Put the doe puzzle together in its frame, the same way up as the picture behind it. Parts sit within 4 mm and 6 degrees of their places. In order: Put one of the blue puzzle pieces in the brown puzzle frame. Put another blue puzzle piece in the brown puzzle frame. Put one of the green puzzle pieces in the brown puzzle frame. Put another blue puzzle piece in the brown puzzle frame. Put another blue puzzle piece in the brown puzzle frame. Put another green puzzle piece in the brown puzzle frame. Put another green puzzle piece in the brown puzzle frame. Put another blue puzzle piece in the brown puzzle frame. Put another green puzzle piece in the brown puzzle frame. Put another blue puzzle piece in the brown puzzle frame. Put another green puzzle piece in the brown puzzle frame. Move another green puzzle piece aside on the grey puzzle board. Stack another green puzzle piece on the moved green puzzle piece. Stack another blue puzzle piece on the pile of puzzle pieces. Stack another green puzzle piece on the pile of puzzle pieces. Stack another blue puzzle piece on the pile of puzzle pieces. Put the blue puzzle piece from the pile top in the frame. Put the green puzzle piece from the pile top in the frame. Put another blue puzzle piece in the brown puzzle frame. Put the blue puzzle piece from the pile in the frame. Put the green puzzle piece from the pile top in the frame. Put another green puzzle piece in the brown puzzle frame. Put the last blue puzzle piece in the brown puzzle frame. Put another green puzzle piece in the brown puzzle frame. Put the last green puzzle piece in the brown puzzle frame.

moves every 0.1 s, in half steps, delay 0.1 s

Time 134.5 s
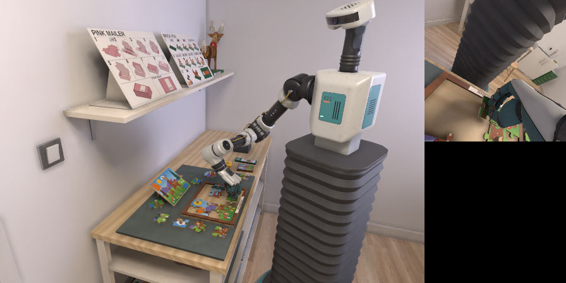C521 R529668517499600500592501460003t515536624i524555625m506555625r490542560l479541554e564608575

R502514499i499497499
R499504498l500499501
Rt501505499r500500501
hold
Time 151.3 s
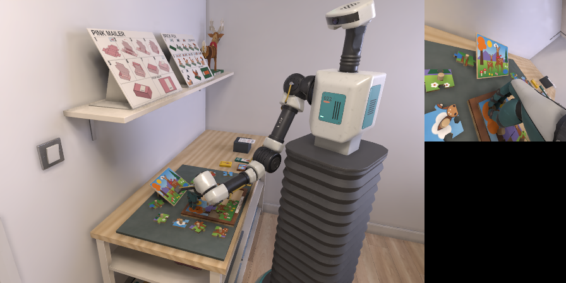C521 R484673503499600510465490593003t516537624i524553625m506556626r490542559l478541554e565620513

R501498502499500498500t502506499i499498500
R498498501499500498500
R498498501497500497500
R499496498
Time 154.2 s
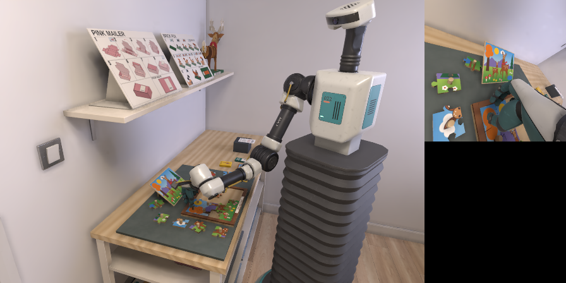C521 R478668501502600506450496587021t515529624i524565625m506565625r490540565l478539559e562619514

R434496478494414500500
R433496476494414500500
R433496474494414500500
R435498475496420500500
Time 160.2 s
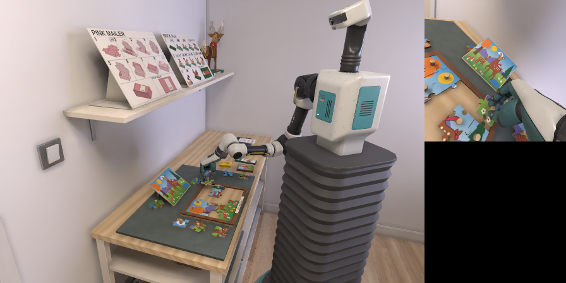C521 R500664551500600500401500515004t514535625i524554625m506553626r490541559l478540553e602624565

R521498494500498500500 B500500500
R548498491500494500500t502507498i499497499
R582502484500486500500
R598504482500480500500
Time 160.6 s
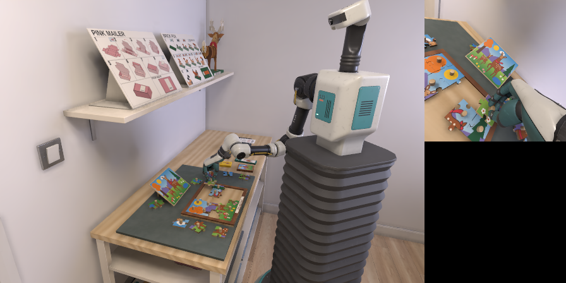C521 R505665550500600500401500512004t514536625i524554626m506553626r490541559l478540553e606624566

R602510481502480499500
R590514483502484499500
R559524486
R527532492499496498500
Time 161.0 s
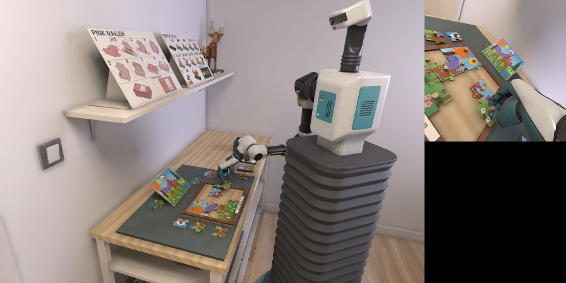C521 R524667547500600501400500500003t514536625i524555626m506554626r490541559l478540553e624622568

R505528496
R499516498
hold
hold
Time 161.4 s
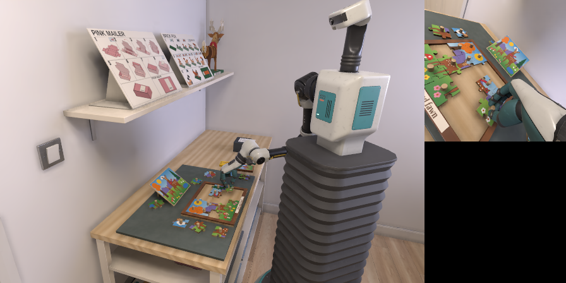C521 R526672547500600500400500499003t514536625i524555626m506554626r490541559l478540553e628621567

hold
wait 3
R497498499
hold
hold
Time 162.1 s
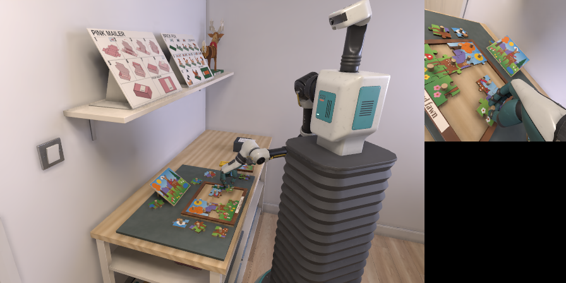C521 R526672547500600500400500499003t514536625i524555626m506554626r490541559l478540553e628621567

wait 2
R499498498501502502500
R499498496503506503500
R500502496503508503500
R500504496
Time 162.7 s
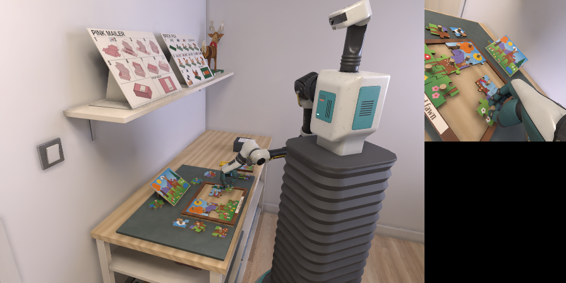C521 R526672547499600501400499501003t514536625i524555626m506554626r490541559l478540553e628621566

R499506498
hold
hold
hold
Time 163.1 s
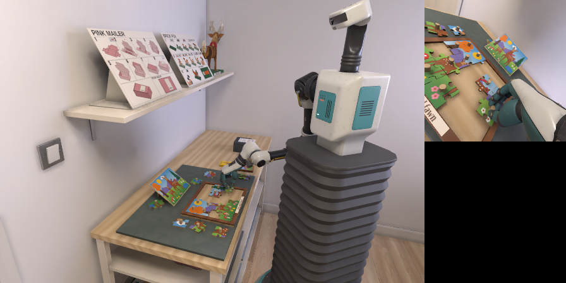C521 R526673547498600502400498503003t514536625i524555626m506554626r490541559l478540553e629622564

R501498497
hold
R502500499
R498500501
R496500500
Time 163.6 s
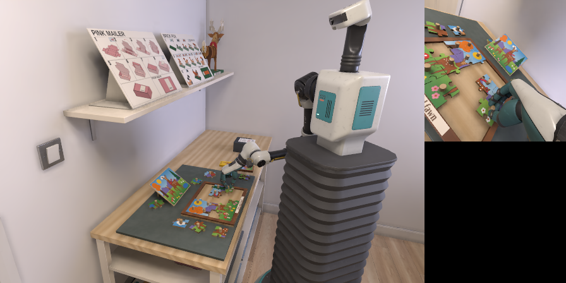C521 R526673547498600502400498503003t514536625i524555626m506554626r490541559l478540553e629622564

R496498495
hold
R502498495
hold
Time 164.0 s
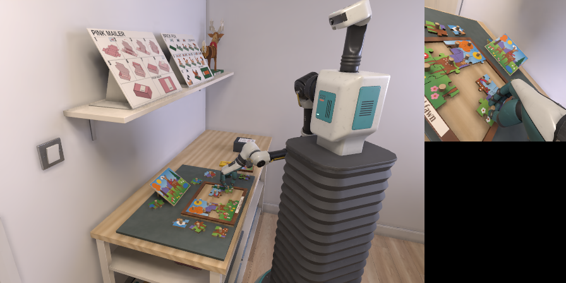C521 R526674547499600502400498503003t514536625i524555626m506554626r490541559l478540553e629622564

R500502500
R498504501
R497506499
hold
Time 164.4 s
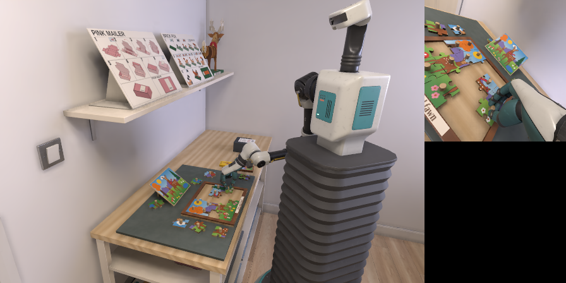C521 R526674547498600502400498503003t514536625i524555626m506554626r490541559l478540553e629622564

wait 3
Rt501503499i499498499m500499499
Rt500499500i500500501m500499500
Rt500498500i500502500m500502500
Rt500496500i500504500m500504500
Rt500491500i500510499m500512500r500500502l500500501
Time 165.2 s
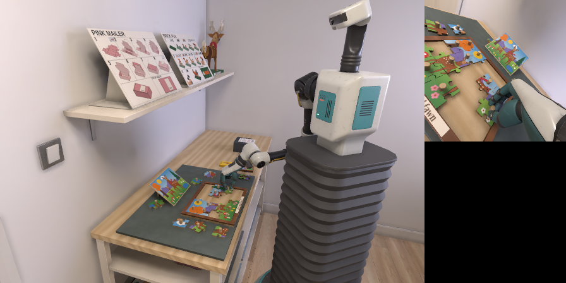C521 R526675547498600502400498503007t514534625i524556626m506554626r490541559l478540553e629622563

Ri500510499m500511499r500500503l500498503
R499498498t501497500i500506500m500507500r500500503l501498503
Rt501501500i500501500r500500503l501498503
R499488498l500500502
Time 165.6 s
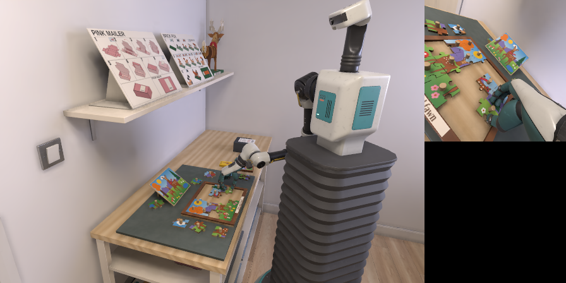C521 R526675547498600502400498503024t515527625i524566626m506566625r490541562l479539556e629622563

R499468498m500499500r500500502l500500502
R482458509500510500500
R452464526500530500500r500499502
R424478541500550500500l500501501
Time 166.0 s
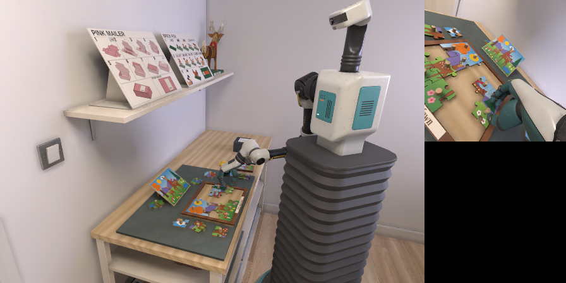C521 R524670548498600502400498507022t515528625i524565625m506565626r490541565l479538559e628622565

R409490549499568498500
R406494552499576498500
R406496552500580500500
R408496551500580500500
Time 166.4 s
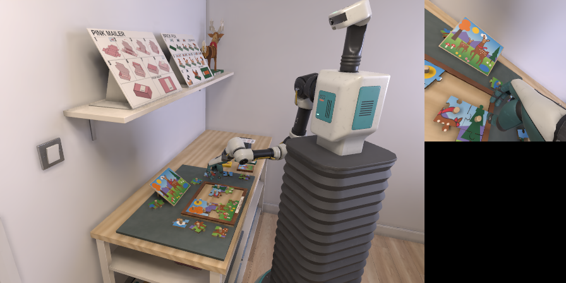C521 R509668557500600501410500544022t515528625i524565625m506565626r490540566l479539559e610625563

R410498551498580501500
R416498549500572500500
R425500545503558501500
R445508531503536501500
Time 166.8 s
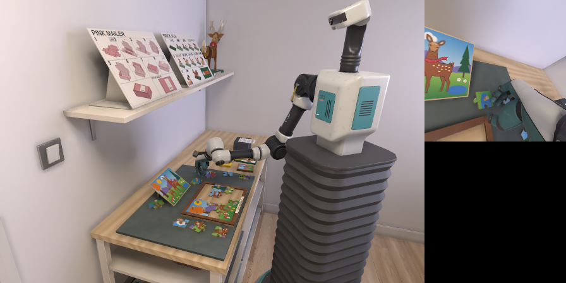C521 R489668568500600499449501586021t515528625i524565625m506565626r490540566l479539559e586623556

R472518517501516502500
R493520505
R502510499500500500500
hold
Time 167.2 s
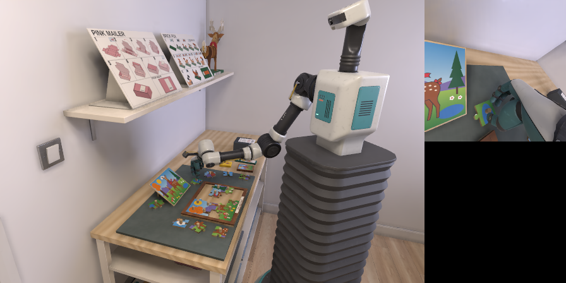C521 R484672572500600500460500592021t515528625i524565625m506565626r490540566l479539559e575620553

hold
hold
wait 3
R504496499
hold
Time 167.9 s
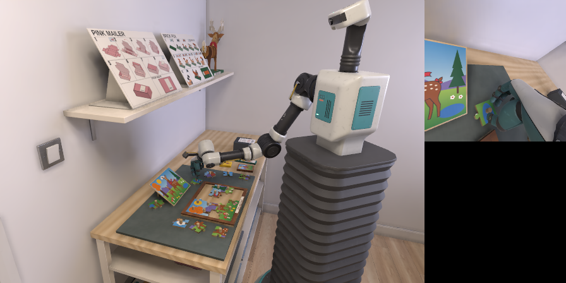C521 R484672572500600500460500591021t515528625i524565625m506565626r490540566l479539559e575620553

hold
R502496499
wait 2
R502506499t500506500i500495500m500495500
R504516499
R504520499t500506500i500494500m500494500
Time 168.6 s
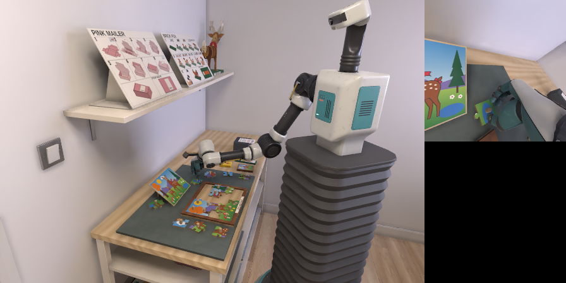C521 R484672572500600500459500591020t515529625i524564626m506564626r490540566l479539559e575620553

R502516499t500505500i500494500m500494500
R500508500t500505500i500494500m500494500
R502502499t500505500i500494500m500494500
Rt500502499i500498499m500499499
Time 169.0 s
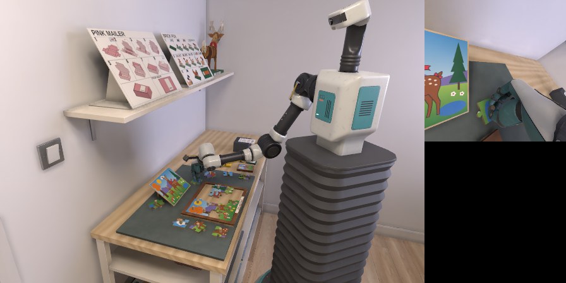C521 R484676572500600500460500591006t515536625i524557626m506556626r490540566l479539559e575620552

Rt501507497i499497498m500498498r500500499l500500499
Rm500498498r500500497l501500497
Rt501508498i499496499m500496499
Rm500496499r500500497
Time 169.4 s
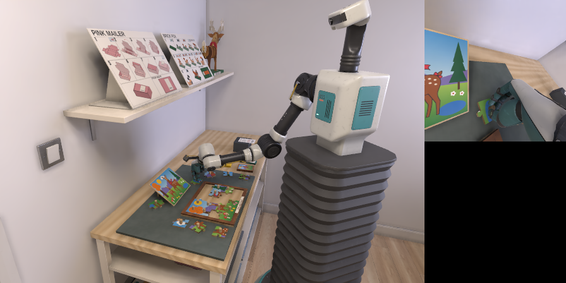C521 R484676572500600500460500591004t515537624i524556625m506556625r490540565l479539558e575620552

R501492497r500500497l500500498
R500474500
R498452505500496500500
R491444521500474500500r499501498l500501498
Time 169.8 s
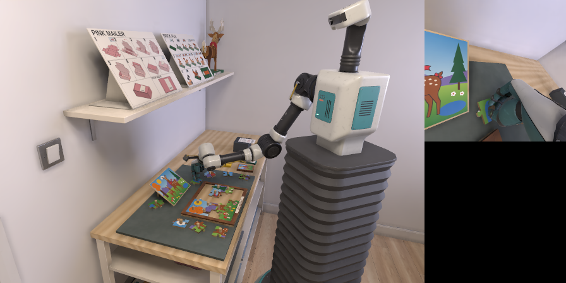C521 R484676572500600500460500591003t516537625i524556626m506555626r491540561l479539556e575620552

R484450532500448500500
R481468539502424499500
R482482537500412500500
R481492535500404500500
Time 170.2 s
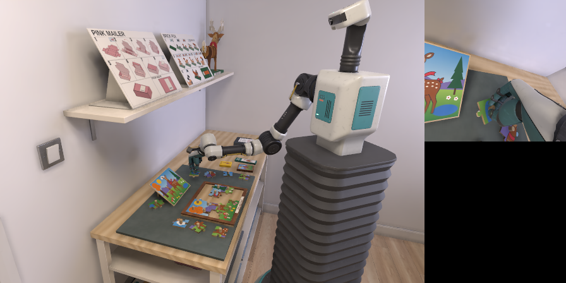C521 R481666577500600500434500575003t516537625i524556626m506555626r490541559l478540554e579619563

R482494532498404501500
R481496530499410503500
R483496530499416503500
R485498527500426500500
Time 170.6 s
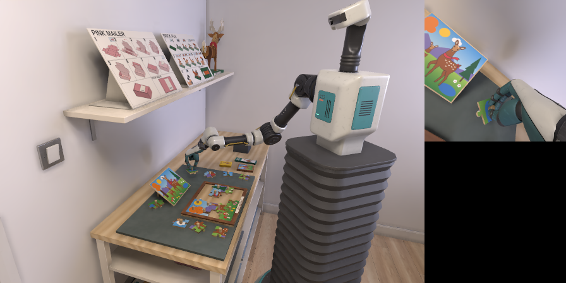C521 R477666584500600500402500521003t516537625i524556626m506555626r490541559l478540554e582612581

R486498525500434500500
R486506525500446500500
R486516526500460500500
R490530519500476500500
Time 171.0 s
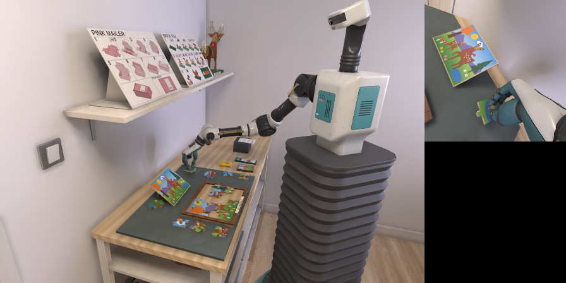C521 R474666590500600500403500476003t516537625i524556626m506555626r490541559l478540554e576604588

R496536508
R502528499
R502512499
hold
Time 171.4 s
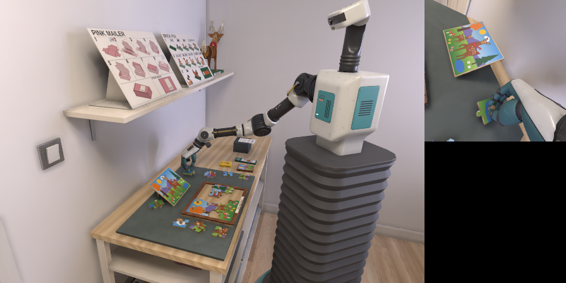C521 R473673593500600500406500466003t516537625i524556626m506555626r490541559l478540554e570603584

hold
hold
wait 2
R504496499499498503500
R504496499498492505500
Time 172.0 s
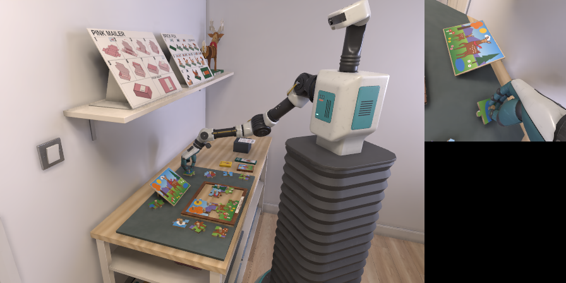C521 R473674593500600500406500466003t516537625i524556626m506555626r490541559l478540554e570603584

R504498500500490504500
R503500501499492503500
R502502499
R501504497
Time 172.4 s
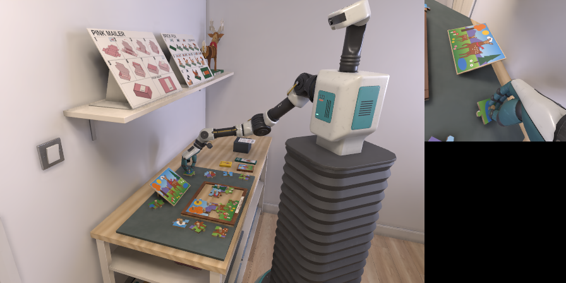C521 R473674593498600499408498461003t516537625i524556626m506555626r490541559l478540554e569603585

R502504495
R503502497
R502502499
R502502499
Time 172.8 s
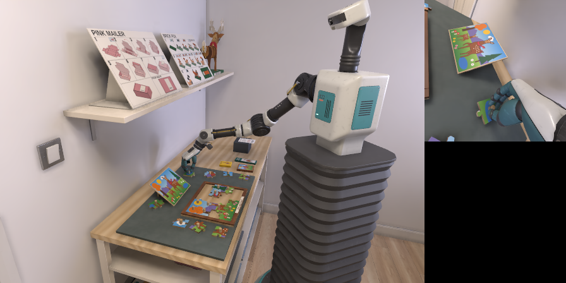C521 R473676593498600499408497460003t516537625i524556626m506555626r490541559l478540554e569603584

hold
R503498497
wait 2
R503496497
R502494495
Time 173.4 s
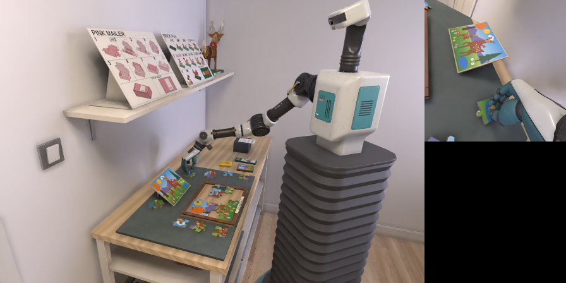C521 R473676593497600499408497461003t515537625i524556626m506555626r490541559l478540554e568603583

R499494485
R495494474
R491494465
R490494461
